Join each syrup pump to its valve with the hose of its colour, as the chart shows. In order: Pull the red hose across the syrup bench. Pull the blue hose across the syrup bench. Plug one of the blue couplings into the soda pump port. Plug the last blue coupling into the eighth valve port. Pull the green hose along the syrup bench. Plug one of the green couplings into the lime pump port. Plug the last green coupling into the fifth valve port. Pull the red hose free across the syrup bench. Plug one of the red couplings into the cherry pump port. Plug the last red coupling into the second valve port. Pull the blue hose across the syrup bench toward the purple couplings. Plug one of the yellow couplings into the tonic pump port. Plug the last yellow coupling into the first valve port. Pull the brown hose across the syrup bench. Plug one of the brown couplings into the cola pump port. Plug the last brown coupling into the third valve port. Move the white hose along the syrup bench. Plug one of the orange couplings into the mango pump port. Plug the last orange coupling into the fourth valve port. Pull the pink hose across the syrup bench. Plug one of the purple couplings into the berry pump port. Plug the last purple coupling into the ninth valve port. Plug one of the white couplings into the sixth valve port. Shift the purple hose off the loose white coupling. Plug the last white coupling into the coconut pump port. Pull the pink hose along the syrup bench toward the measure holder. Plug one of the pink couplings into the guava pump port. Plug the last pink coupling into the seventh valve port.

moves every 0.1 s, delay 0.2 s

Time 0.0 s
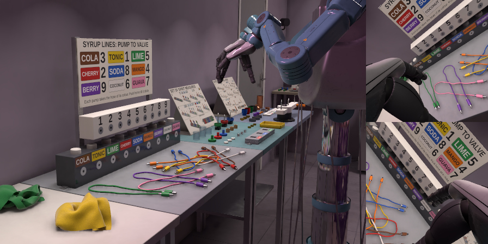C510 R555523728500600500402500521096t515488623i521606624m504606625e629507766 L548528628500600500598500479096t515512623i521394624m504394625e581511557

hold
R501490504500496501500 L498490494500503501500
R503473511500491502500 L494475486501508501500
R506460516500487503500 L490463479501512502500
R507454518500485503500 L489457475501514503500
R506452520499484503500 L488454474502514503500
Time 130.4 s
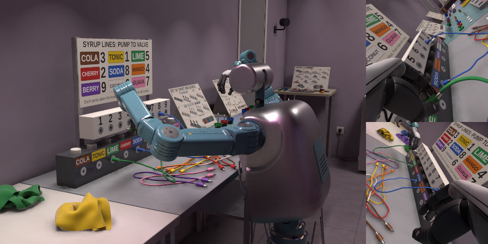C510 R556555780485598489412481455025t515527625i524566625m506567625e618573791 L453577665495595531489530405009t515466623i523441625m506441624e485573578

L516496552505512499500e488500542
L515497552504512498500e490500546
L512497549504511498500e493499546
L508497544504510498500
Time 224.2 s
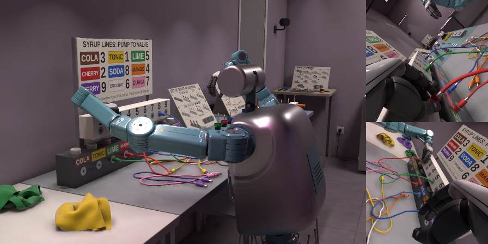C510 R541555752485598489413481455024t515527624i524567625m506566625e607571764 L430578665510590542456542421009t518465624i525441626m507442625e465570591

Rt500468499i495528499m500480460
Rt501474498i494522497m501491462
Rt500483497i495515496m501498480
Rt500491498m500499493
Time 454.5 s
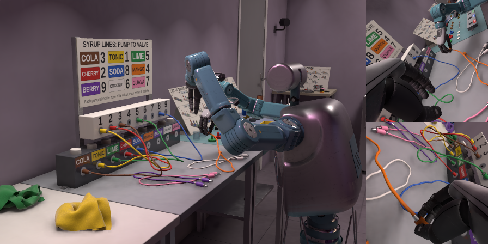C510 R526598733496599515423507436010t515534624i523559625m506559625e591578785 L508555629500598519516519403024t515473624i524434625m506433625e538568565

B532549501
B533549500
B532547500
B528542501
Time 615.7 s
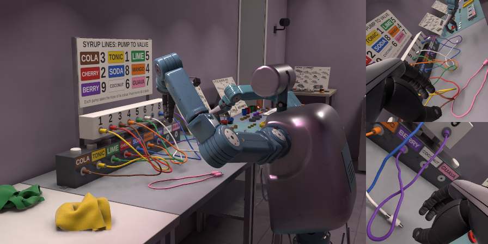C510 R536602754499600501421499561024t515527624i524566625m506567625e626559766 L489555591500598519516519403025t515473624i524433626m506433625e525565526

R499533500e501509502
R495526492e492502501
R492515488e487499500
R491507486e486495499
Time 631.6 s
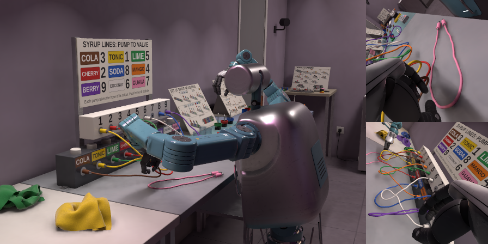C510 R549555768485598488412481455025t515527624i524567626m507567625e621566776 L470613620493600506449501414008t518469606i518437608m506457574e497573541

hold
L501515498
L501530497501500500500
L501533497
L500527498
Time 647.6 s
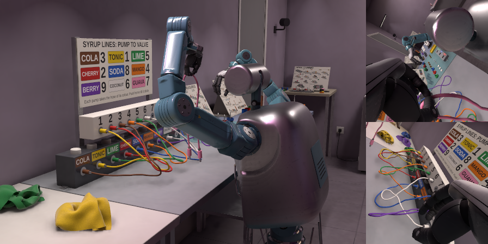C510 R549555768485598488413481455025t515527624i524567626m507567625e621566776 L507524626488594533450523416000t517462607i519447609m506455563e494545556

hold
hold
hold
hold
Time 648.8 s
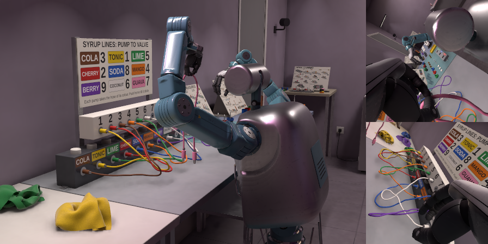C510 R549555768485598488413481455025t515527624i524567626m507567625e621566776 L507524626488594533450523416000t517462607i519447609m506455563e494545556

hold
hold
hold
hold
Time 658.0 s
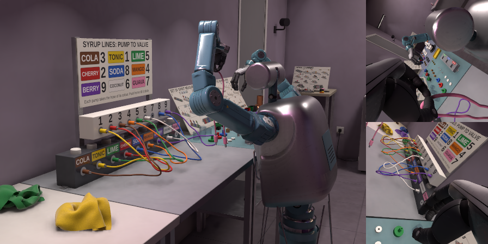C510 R577555821485598488412481456025t515527624i524567626m507567625e649566829 L534524679488594533450523417000t517462607i519447609m506455563e520545610

hold
hold
hold
hold
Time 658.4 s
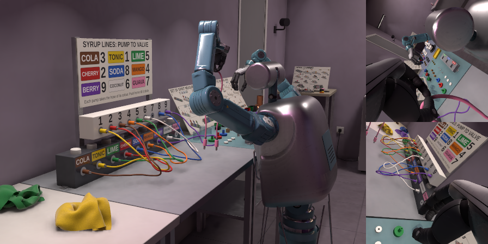C510 R577555821485598488412481456025t515527624i524567626m507567625e649566829 L534524679488594533450523417000t517462607i519447609m506455563e520545610

hold
hold
hold
hold
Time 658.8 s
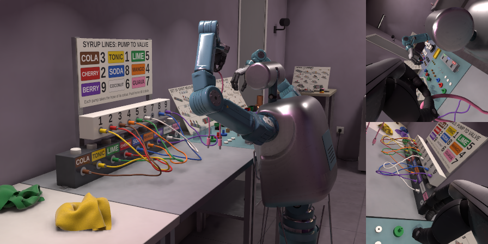C510 R577555821485598488412481456025t515527624i524567626m507567625e649566829 L534524679488594533450523417000t517462607i519447609m506455563e520545610

hold
hold
hold
hold
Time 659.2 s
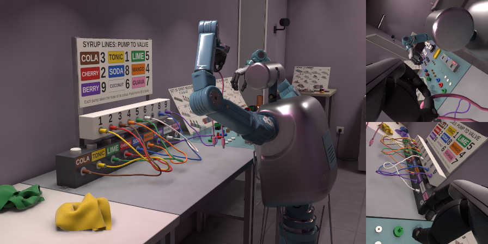C510 R577555821485598488412481456025t515527624i524567626m507567625e649566829 L534524679488594533450523417000t517462607i519447609m506455563e520545610

hold
L498506499499505502500
L497513499498511503500
L495518498497515504500
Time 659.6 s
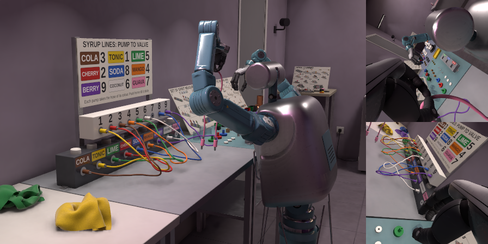C510 R577555821485598488412481456025t515527624i524567626m507567625e649566829 L534524679488594533449523417000t517462607i519447609m506455563e520545610

L495522498497515505500
L496525499497512504500
L498526500497508502500
L502526505498504500500
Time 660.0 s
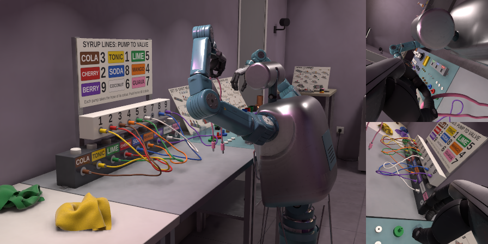C510 R577555821485598488412481456025t515527624i524567626m507567625e649566829 L533533678489594531432516429000t517462607i519447609m506455563e517550610

L506525512498502499500e500508495
L510521520
L513517527499500498500
L515516531499500498500
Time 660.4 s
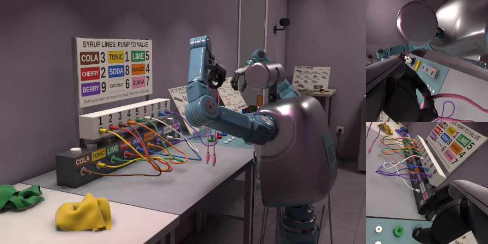C510 R577555821485598488412481456025t515527624i524567626m507567625e649566829 L534544682491595529427513432000t517462607i519447609m506455563e516554609

L516517532499500498500
L518520533498500499500e492495517
L519523535498500499500e492494519
L519525536499500499500e492494522
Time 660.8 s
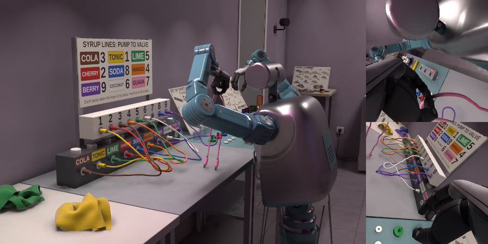C510 R577555821485598488412481456025t515527624i524567626m507567625e649566829 L541551695493596527428514432000t517462607i519447609m506455563e512552616

L519527536499501498500e492494526
L519529536498501498500
L519529537498500499500
L520529537498500500500
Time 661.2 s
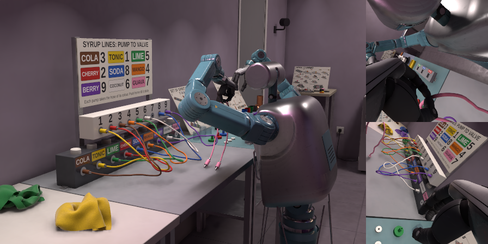C510 R577555821485598488412481456025t515527624i524567626m507567625e649566829 L549562710495597524427513432000t517462607i519447609m506455563e509550627

L520530536498500499500
L519531535498500499500e497495538
L518532535498500500500e499494537
L518532534498500500500e501495538
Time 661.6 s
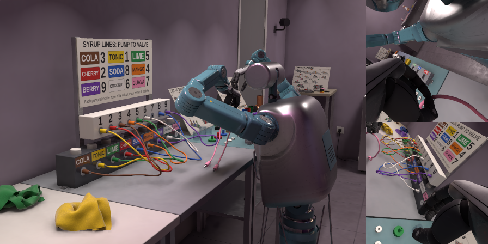C510 R577555821485598488412481456025t515527624i524567626m507567625e649566829 L557575725496598519428511432000t517462607i519447609m506455563e506548643

L517533534498500500500
L517534533498500500500
L517535532498500500500
L517536532498500500500
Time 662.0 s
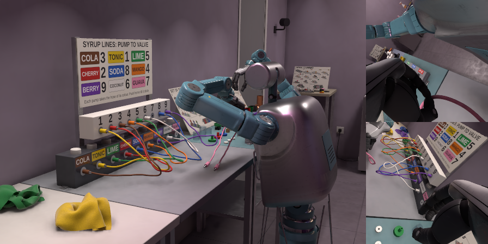C510 R577555821485598488412481456025t515527624i524567626m507567625e649566829 L565589740496599515427508432000t517462608i519447609m506455563e507547661

L516536532498500501500e511504541
L515535530498499501500e513504539
L514533528498499500500e513508535
L511529524498500500500
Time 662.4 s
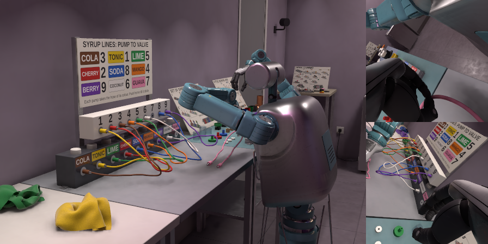C510 R577555821485598488412481456025t515527624i524567626m507567625e649566829 L572605753496599511427505432000t517462608i519447609m506455563e511549679

L508523519499500501500
L505514511
L501505504
hold
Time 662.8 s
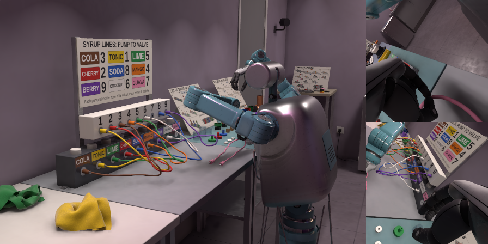C510 R577555821485598488412481456025t515527624i524567626m507567625e649566829 L577616762495600508427502432000t517462608i519447609m506455563e515553689

hold
hold
hold
hold
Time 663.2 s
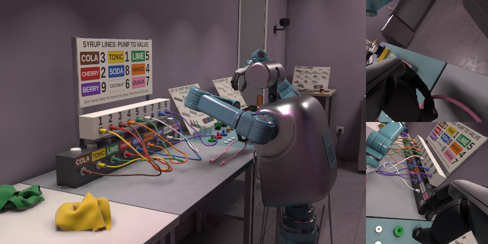C510 R577555821485598488412481456025t515527624i524567626m507567625e649566829 L577617762495600509427502432000t517462608i519447609m506455563e515553689

hold
Li502509495
Lt501494500i500503503m500501503
Lt500509513i498483516m499502524
Lt499533517i500459517m499481552
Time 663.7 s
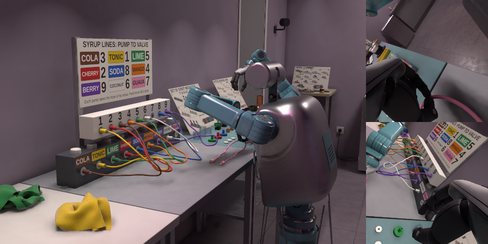C510 R577555821485598488412481456025t515527624i524567626m507567625e649566829 L577617762495600509427502432000t518462608i521447609m506455563e515553689

Lt496548512i503453509m500447555
Lt498538503m501443536
Li504485498m501461511
Lt500508498i503494499m501482500
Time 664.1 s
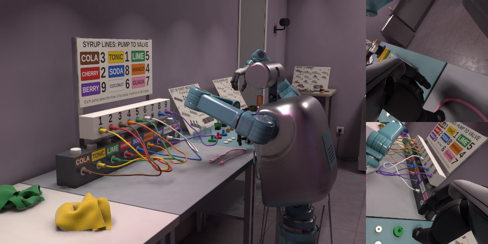C510 R577555821485598488412481456025t515527624i524567626m507567625e649566829 L577617762495600509427502432069t516499626i521404626m505425622e515553689

Lm500490499
Li500499500
Lm500497500
L499499499500499500500t500494501i500502500m500503500
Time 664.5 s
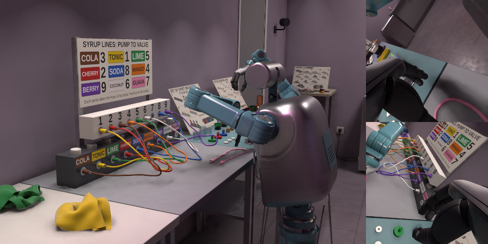C510 R577555821485598488412481456025t515527624i524567626m507567625e649566829 L577616762495600509427502432096t515512623i524394624m506395625e515553689

L494490493500491500500t500488501i500507501m500509500
L487480486500482500500t500485501i500512501m500512500
L482471479500475500500t500487500m500512500
L480467476500472500500t500488500i500505498m500512500e511453462
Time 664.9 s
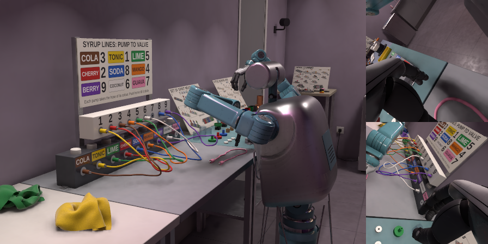C510 R577555821485598488412481456025t515527624i524567626m507567625e649566829 L575614760494600508434502425087t515503624i523402627m506400625e515546684

L481468477500472500500t500487500i500506499m500512500
L483473481499475500500t500486500i500510500m500512500
L490484489499485500500t500488500i500512500m500512500
L496494496t500490500i500511500m500512500
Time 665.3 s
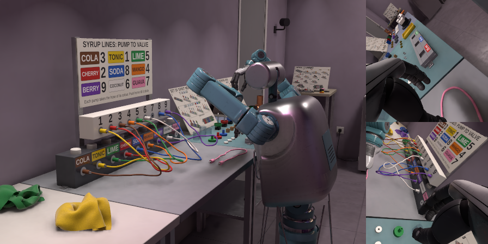C510 R577555821485598488412481456025t515527624i524567626m507567625e650566829 L567600750492599506467503405058t515487624i523411626m506416625e520530669

Lt500492500i500511500m500512500
L500500500500500500500t500498500i500512500m500505500
Lt500497500i500506500m500504500
Lt500501500i500503500m501500500
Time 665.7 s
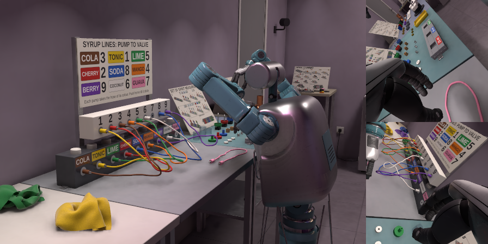C510 R577555821485598488412481456025t515527624i524567626m507567625e649566829 L565598749491600505476502403032t515475625i523426626m506431625e521528667

Lt500496499i500501499m500503499
Lt500499500i500502500m500501500 B493498500
Lt500494499i500504499m500503499 B479492501
Lt501489498i500506499m500505499 B465486502
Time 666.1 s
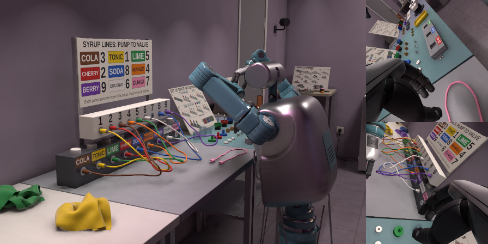C510 R577555821485598488412481456025t515527624i524567626m507567625e650566829 L565598748491600505476502403026t515473624i523432625m506433625e522528667

Lt500501500i500501500m500500501 B455483502
Lm500498501 B453482502
B457483502
B468487501
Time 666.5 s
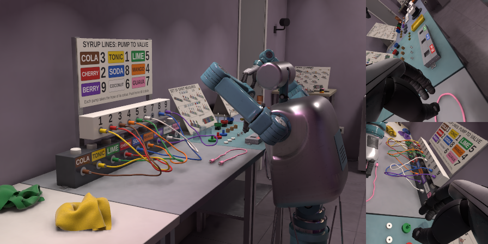C510 R594555819485598488412481455025t515527624i524567626m507567625e669566827 L582598746491599505476502403018t516468623i523435625m506435625e541528664

B483493501
hold
hold
hold
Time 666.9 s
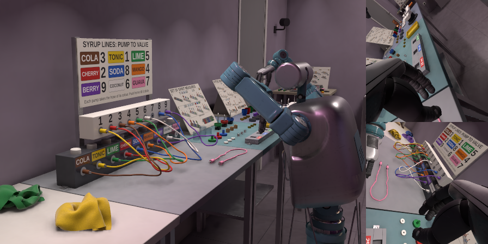C510 R607555817485598488413481455025t515527624i524567626m507567625e679566826 L595598745491599505477502403024t515473624i523434625m506433625e551528663

hold
hold
hold
L486502492500491500500
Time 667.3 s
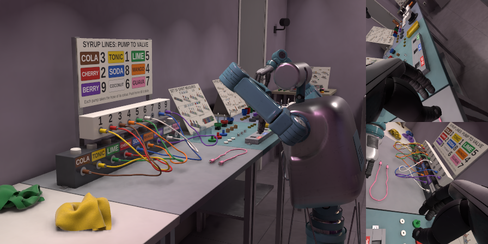C510 R606555817485598488413481455025t515527624i524567626m507567625e678566826 L594598745491599505477502403024t515473624i523434625m506433625e551528663

L472503484500481500500
L462504478500475501500e495499474
L458505476500473501500e491505474
L456506476500472501500e493504475
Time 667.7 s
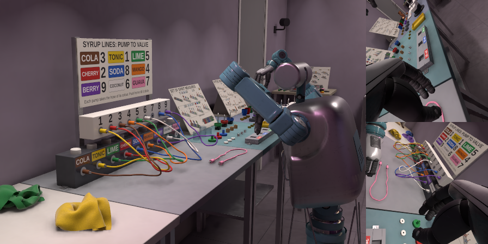C510 R606555817485598488413481455025t515527624i524567626m507567625e678566826 L586599740490599503495502400024t515473624i523434625m506433625e550527656

L456506476499471501500e498500477
L457505476499471501500e495505480
L456505476499472501500e491511481
L455506475499472500500
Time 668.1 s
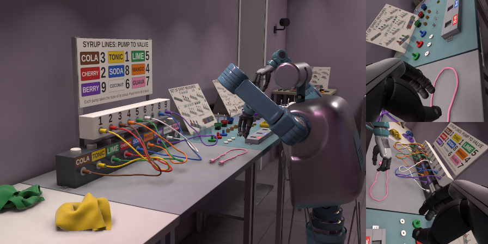C510 R606555817485598488413481455025t515527624i524567626m507567625e678566826 L568601730489599499536502407024t515473624i523434625m506433625e547530646

L456506476499471501500
L458508477499472501500
L461511478499474501500
L466514480499477501500e497505498
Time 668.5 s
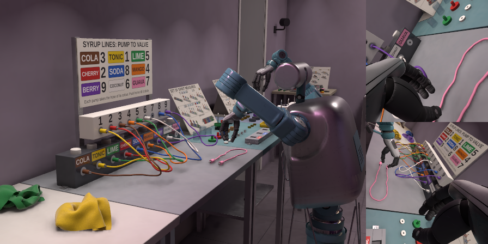C510 R606555817485598488413481455025t515527624i524567626m507567625e678566826 L549603719491599494571502429024t515473624i523434625m506433625e544533639

L472515484499482501500e497504500
L484510491499490501500
L495504497499496500500
hold
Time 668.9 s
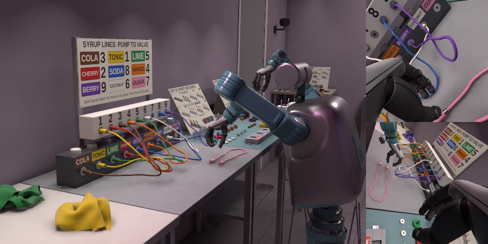C510 R606555817485598488413481455025t515527624i524567626m507567625e678566826 L536609711493599491589502454024t515473624i523434625m506433625e543536638

hold
L500500500
hold
L498507495499501501500
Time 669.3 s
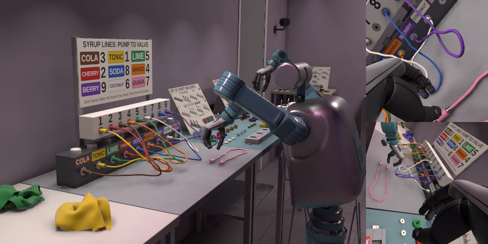C510 R606555817485598488413481455025t515527624i524567626m507567625e678566826 L535609711493599490589502455024t515473624i523434625m506433625e543536638

L494519487497502502500
L494527485497502502500
L496528490
L499523496499501500500
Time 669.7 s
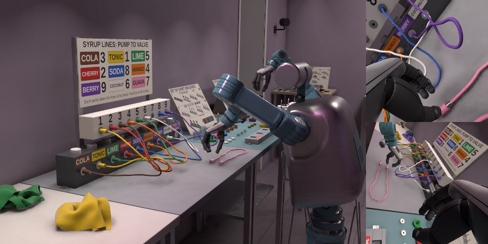C510 R606555817485598488413481455025t515527624i524567626m507567625e678566826 L533616707491599487588502453024t515473624i523434625m506433625e541539637

L500516499
L500509500
hold
Li501499500
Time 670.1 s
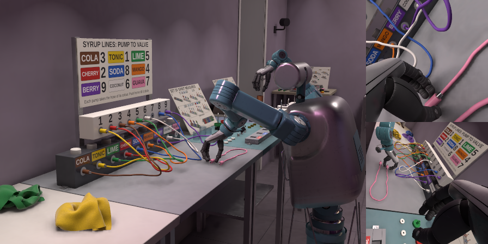C510 R606555817485598488413481455025t515527624i524567626m507567625e678566826 L533623706491599486588502452024t515473624i523434625m506433625e538543638

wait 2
Lt500496500i500503501m500505500
hold
Lt500496500i500504500m500505500
Lt500496501i500506500m500505500
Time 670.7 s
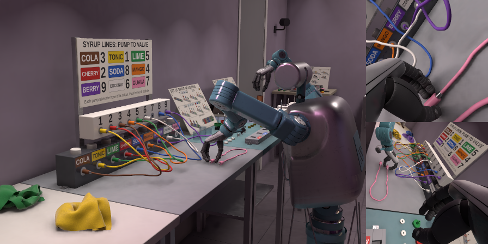C510 R606555817485598488413481455025t515527624i524567626m507567625e678566826 L533623706490599486588502452019t515470624i524436626m506437625e538543638

Li500507500m500505500
Lt500498500i500506500m500506500
Lt500500499i500508499m500500499
Lt500490497i499505498m500503498
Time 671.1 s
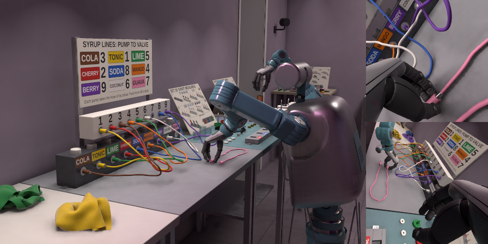C510 R606555817485598488413481455025t515527624i524567626m507567625e678566826 L533623706490599487588502452013t515469625i524440626m506441626e538543638

Lt502479493i498508496m499508496
Lt503469488i497512495m499513494
Lt504469487i497514494m499514493
hold
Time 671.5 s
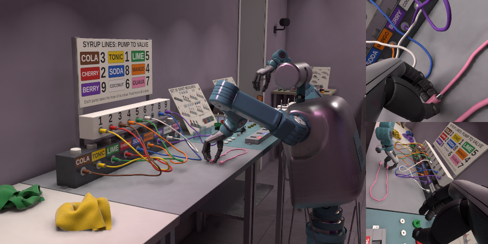C510 R606555817485598488413481455025t515527624i524567626m507567625e678566826 L533623706490599487588502452010t515467624i524442625m506442625e538543638

Lt504471488
hold
hold
L500488502500503500500e506491497
L501474505499507499500e510484490
